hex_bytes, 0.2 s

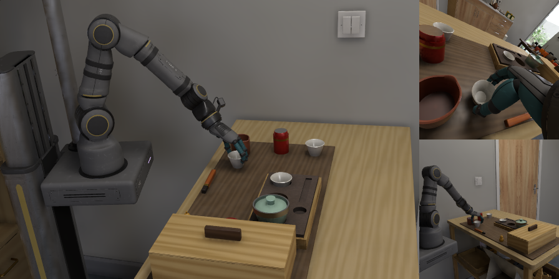R 21 721 1422, 21 96 16, 60 0 -80, 57, tips 13 3 104, 18 72 105, 4 73 105. Base. Camera 767, -4 42 91, 100 8 0

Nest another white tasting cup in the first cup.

8008008008008008006778018287FC8007D68008007D8800800800800
